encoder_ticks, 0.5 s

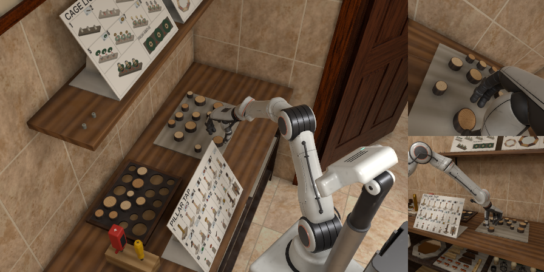R joints 25 41 91 49 24 -81, 740 -220 67, 4 1 -100, 100 4 4, 60, tips 21 26 177, 34 106 178, 9 107 178, -14 57 94, -30 56 84. Torso joints 536. Base. Camera -177 746 1523, 49 -46 -74, -68 -73 1
2330,2511,3087,2605,2320,1130,60,21,26,177,34,106,178,9,107,178,-14,57,94,-30,56,84,536,0,0,2048

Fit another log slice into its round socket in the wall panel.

2328,2508,3091,2609,2317,1129,59,21,26,177,33,106,178,9,107,178,-14,57,94,-30,56,84,536,0,0,2048
